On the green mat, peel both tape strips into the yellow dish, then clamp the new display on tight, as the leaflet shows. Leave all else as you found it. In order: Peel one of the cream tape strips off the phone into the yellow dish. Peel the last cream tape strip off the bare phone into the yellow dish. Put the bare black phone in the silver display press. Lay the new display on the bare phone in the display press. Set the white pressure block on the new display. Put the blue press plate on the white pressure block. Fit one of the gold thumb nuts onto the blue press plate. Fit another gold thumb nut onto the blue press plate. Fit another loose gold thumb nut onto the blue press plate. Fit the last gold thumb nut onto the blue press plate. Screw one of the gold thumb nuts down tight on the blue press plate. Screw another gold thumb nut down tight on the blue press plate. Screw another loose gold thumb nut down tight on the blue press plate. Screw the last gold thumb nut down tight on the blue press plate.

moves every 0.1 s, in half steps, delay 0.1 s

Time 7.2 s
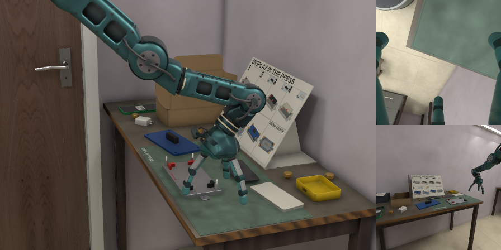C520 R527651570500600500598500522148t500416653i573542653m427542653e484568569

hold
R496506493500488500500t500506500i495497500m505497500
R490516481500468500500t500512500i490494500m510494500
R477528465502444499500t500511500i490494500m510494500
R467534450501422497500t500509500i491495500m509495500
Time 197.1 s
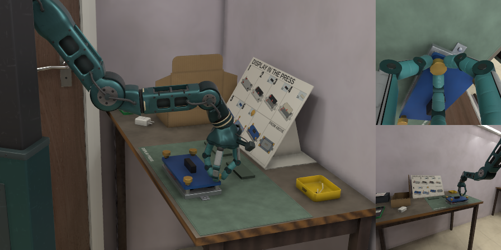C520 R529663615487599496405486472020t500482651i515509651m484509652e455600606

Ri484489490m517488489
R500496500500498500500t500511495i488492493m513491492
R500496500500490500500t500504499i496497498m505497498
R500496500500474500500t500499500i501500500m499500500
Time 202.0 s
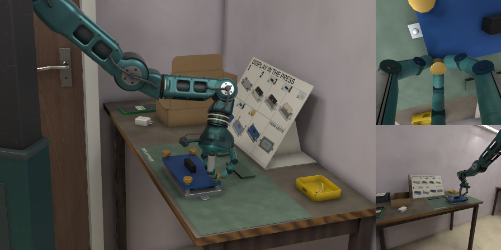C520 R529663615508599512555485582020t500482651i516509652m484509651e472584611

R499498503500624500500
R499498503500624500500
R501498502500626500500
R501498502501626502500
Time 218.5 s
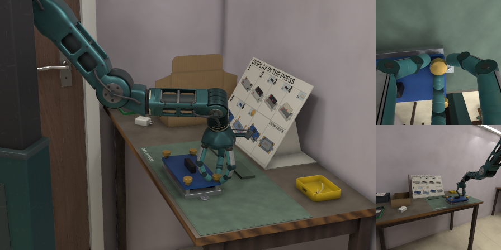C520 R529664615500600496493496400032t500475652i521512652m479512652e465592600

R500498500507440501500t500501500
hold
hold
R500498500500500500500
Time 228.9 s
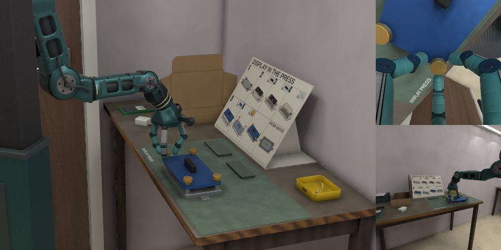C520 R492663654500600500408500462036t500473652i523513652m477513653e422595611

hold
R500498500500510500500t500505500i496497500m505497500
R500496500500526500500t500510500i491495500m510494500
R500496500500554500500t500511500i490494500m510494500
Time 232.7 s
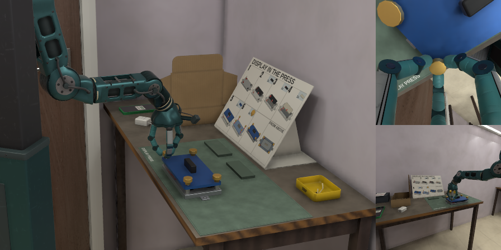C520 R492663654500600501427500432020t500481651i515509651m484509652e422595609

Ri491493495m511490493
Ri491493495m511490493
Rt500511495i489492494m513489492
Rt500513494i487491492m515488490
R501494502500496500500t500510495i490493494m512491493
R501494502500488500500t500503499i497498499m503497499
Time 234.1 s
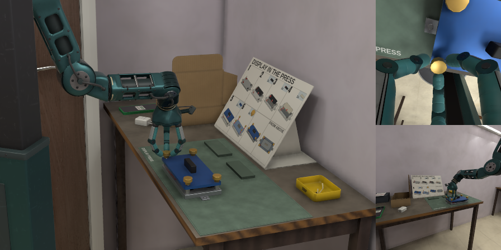C520 R492662655501600500525499403028t500477652i519511651m481511652e438590614

R499500498499384503500i502501501m498501501
R499502498498384501500t500498501
R500500500498384501500t500499500i501501500
R500500500498384501500
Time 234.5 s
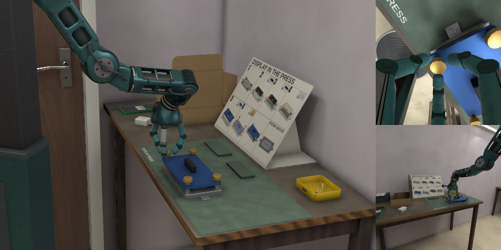C520 R492662655501600500589500455032t500475653i521512652m479512653e452581622

R500498500498384501500
R497500499498384501500
R498498501497382499500
R498498501497382499500
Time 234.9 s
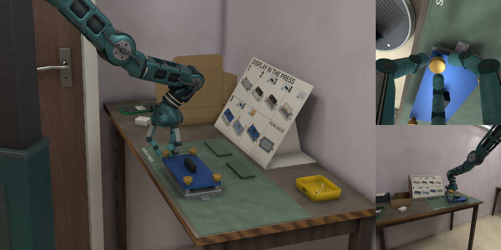C520 R492662655500600501597500526033t500475652i522513652m479512653e458574629

R498500501499384498500
R500502500500384500500
R497502499499382498500
R498500501499384498500
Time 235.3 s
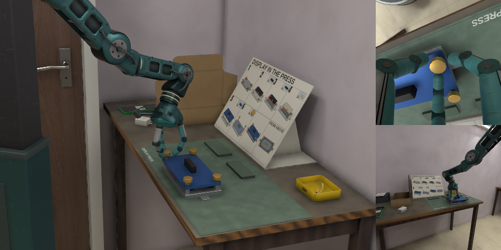C520 R492662655500600501535500594033t500475652i522513652m479512653e449579633

R497500499499384498500
R500500500499384498500
R499500498499384498500
R497500499502384499500
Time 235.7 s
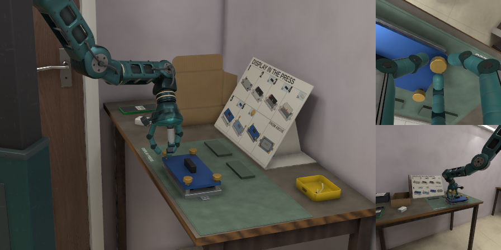C520 R492662655500600500453500588033t500475652i522513652m479512653e435588626

R497500499502386499500
R500500500501418497500
R502500499501462497500
hold
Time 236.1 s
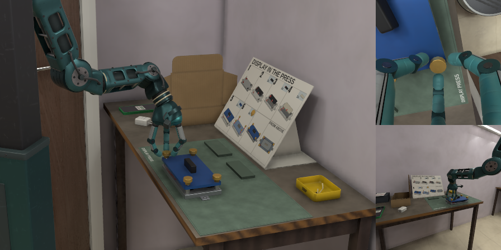C520 R492661654500600500409500542033t500475652i522513652m479512653e428592619

hold
hold
hold
R497502499
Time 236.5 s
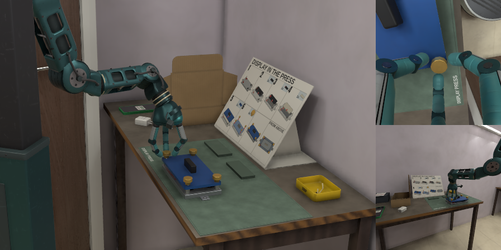C520 R492662655500600500408500539033t500475652i522513652m479512653e427592618

R497504499
hold
hold
hold
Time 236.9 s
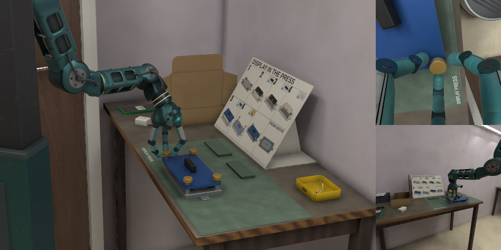C520 R492662654500600500408500539033t500475652i522513652m479512653e427592618

R500500500500510500500t500504500i497498500m504498500
R500500500500526500500t500509500i492496500m508495500
R498500501500562500500t500511500i490494500m509495500
R500500500500596500500t500503498i496497498m505497497
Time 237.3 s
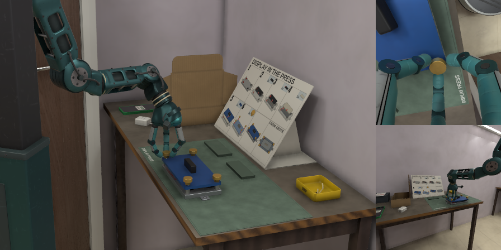C520 R492662654500600501414500551024t500480653i518510652m483510653e428592619

R500502500498612501500t500508495i492495494m511494493
R500502500499616503500t500513492i485491490m518490488
R500498500501616502500t500515492i484491490m520489488
R500498500500616500500t500514493
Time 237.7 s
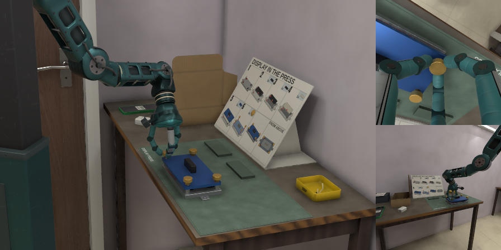C520 R492663655500600501477499597020t500481651i515509651m484509652e438586628

R500498500498616501500i485491491
R500496500498618501500m518489489
R500496500501616502500m518489489
R499496498501616502500
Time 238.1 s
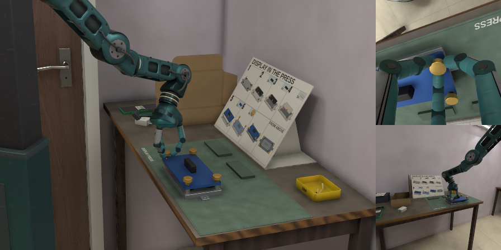C520 R492663655501600499558500582020t500482651i515509651m484509652e452576634

R499496498500616500500
R499498498500616500500
R499498498502616499500
R499498498502616499500
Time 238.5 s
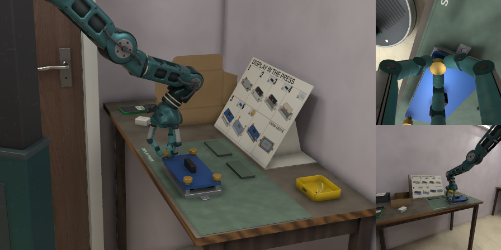C520 R492663655500600499600500502020t500482651i515509651m484509652e457576627

R499498498502616499500
R499498498502616499500
R497498499502618499500
R497498499502618499500
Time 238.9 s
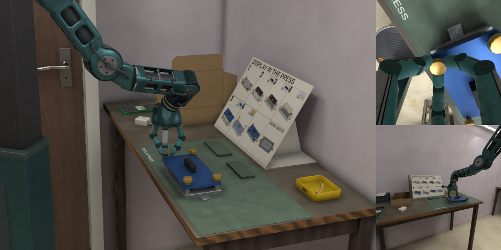C520 R492663655499600499568500427019t500482651i515509651m484509652e446586617

R497498499501616497500m518488489
R497498499501616497500m518488489
R497498499501618497500m518488489
R497498499501616497500m518488489
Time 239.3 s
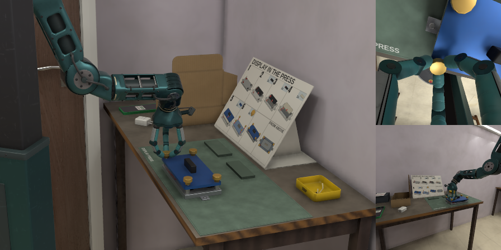C520 R492663654498600500491500400019t500481651i515509651m484509651e432592611

R497496499501608497500i485491492m517488489
R497496499498600496500m517488489
R498496501500574496500m517488489
R498496501500536496500m517488489
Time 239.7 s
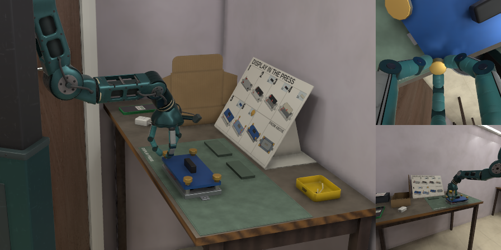C520 R492663654498600500433499426020t500481651i515509651m485509651e424594610

Rm517488489
Rm517488489
R500496500499500498500m517488489
Rm517488489
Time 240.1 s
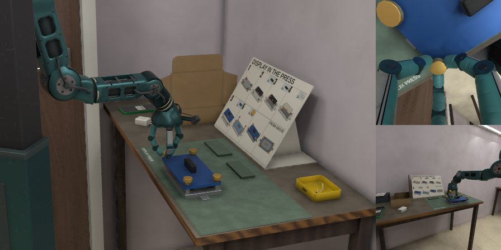C520 R492663654499600501426500433020t500481651i515509651m485509651e423595609

Rm517488489
R498496501499492498500t500507497i492495496m509494495
R498496501499482498500t500501500i499500500m501500500
R498496501499460498500t500499500i501500500m499500500
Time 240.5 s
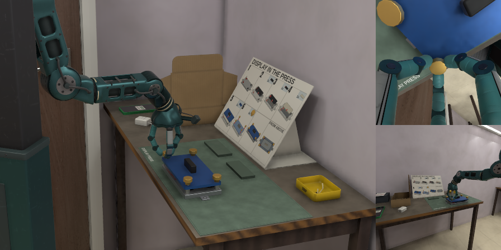C520 R492663654499600501430500429021t500480652i516509651m484509652e423594609

R500498500499432498500t500499500i501501500m499501500
R500500500499410498500t500498499i501501499m498501499
R502500499500394500500t500498499i501501499
R502498499500382500500m498501500
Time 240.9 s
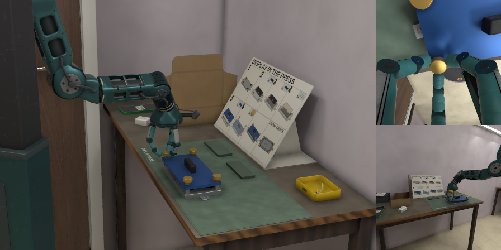C520 R491663654499600499482499402026t500478651i519511651m482510651e429593611

R503498501502378499500i501501500
R503500501501376502500
R503500501501376502500m498501501
R501498502500376500500t500499501i501501501
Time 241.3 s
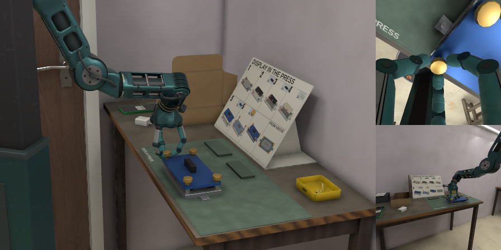C520 R492663654500600500565500424028t500477651i519511651m481511652e445587616

R500498500498376501500i502501501m498501501
R500498500498374501500t500498501m498501500
R500498500498374501500
R500500500497376499500
